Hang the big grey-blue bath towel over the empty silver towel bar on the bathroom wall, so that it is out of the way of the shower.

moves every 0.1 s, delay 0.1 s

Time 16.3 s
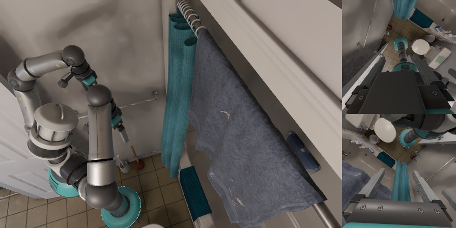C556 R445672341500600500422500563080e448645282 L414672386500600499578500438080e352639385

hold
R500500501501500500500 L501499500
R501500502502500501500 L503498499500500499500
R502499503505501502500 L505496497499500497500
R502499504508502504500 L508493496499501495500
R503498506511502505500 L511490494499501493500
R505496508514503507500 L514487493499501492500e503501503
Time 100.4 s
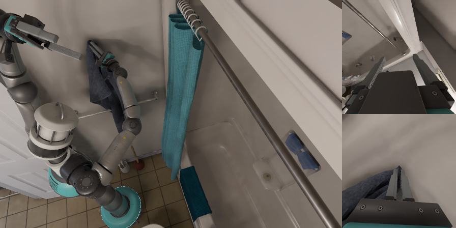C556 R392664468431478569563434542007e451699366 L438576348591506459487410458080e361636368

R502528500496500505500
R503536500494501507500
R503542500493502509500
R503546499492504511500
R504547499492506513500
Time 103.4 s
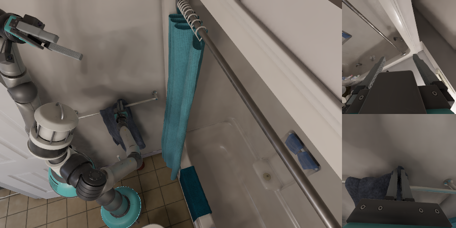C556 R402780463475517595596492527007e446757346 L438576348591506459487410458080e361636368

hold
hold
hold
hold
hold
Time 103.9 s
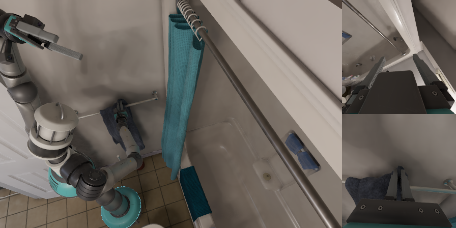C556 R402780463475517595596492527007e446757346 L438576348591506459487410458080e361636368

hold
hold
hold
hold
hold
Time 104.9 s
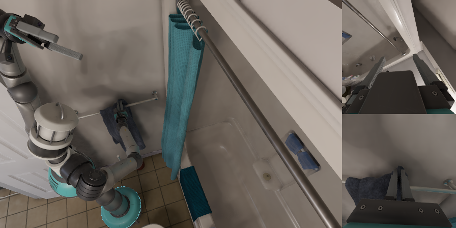C556 R402780463475517595596492527007e446757346 L438576348591506459487410458080e361636368

hold
hold
hold
hold
hold
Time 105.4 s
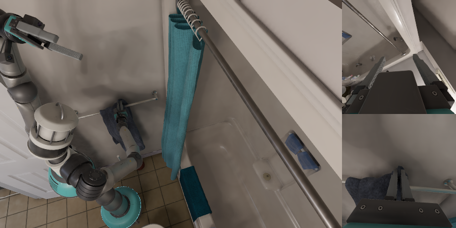C556 R402780463475517595596492527007e446757346 L438576348591506459487410458080e361636368

hold
hold
hold
hold
hold
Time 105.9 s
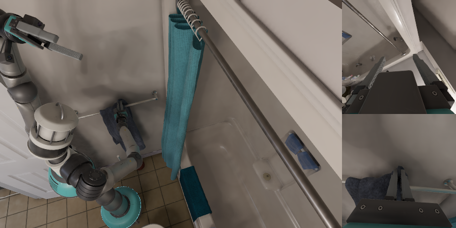C556 R402780463475517595596492527007e446757346 L438576348591506459487410458080e361636368

hold
hold
hold
hold
hold
hold
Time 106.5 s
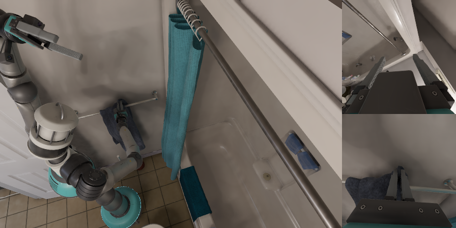C556 R402780463475517595596492527007e446757346 L438576348591506459487410458080e361636368

hold
hold
hold
hold
hold
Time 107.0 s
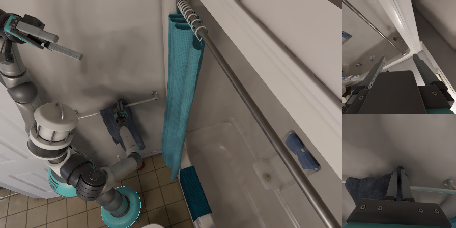C556 R402780463475517595596492527007e446757346 L438576348591506459487410458080e361636368

hold
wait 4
R500500500500500500518
hold
hold
hold
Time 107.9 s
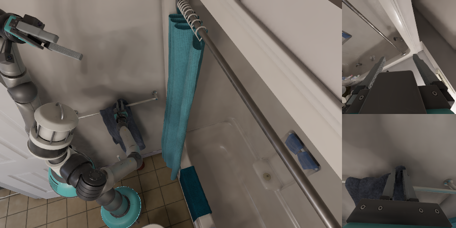C556 R402780463475517595596492527025e446757346 L438576348591506459487410458080e361636368

hold
hold
R500501500500500500525
hold
R500500500
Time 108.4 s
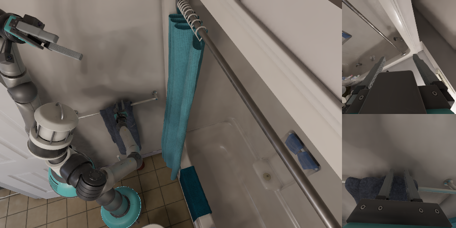C556 R402780463475517595596492527042e445757346 L438576348591506459487410458080e361636368

hold
hold
hold
R501499499500500500510
R502495496501499501500
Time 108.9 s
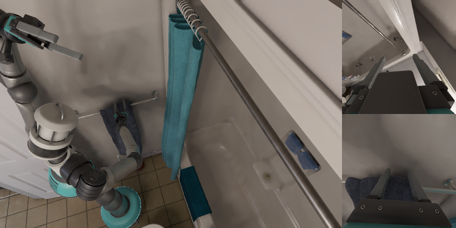C556 R402780463475517595596492527054e446757346 L438576348591506459487410458080e361636368

R504488491503498502516
R508479485505498502500
R511473480506497502512
R514470477507497503500
R516469476507498503500
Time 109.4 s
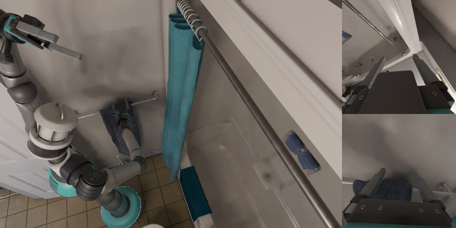C556 R407768455470507595595493530080e455757337 L438576348591506459487410458080e361636368

R517470476506499503500
R517471477505499502500
R515476479505500501500
R512481484504500501500
R508488490502500501500
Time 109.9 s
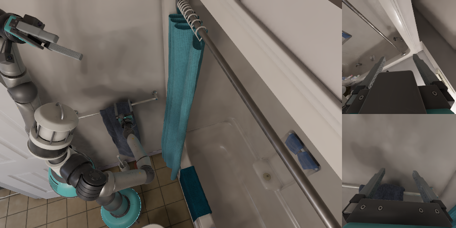C556 R416755443469498595595494531080e465755326 L438576348591506459487410458080e361636368

R505492495
R502497498501500500500
hold
hold
hold
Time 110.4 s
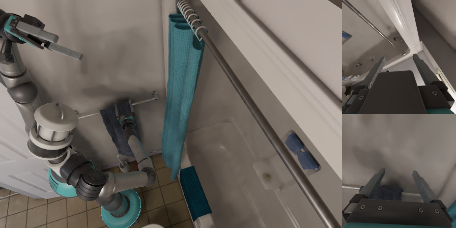C556 R417753442469496595595494530080e466755324 L438576348591506459487410458080e361636368

hold
hold
hold
R500501501
hold
hold
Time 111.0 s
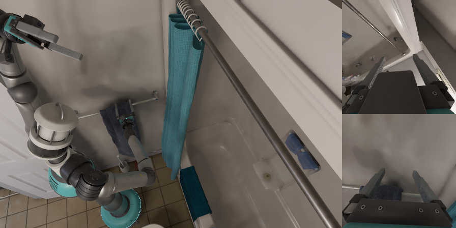C556 R417753442469496595595494531080e465755324 L438576348591506459487410458080e361636368

hold
hold
hold
hold
hold
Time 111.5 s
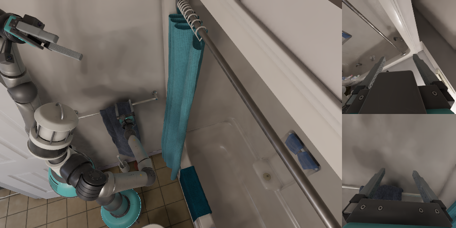C556 R417753442469496595595494531080e465755324 L438576348591506459487410458080e361636368

hold
hold
hold
hold
hold
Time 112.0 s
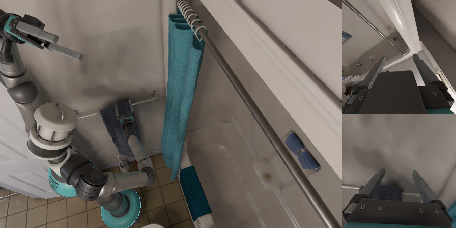C556 R417753442469496595595494531080e465755324 L438576348591506459487410458080e361636368

done
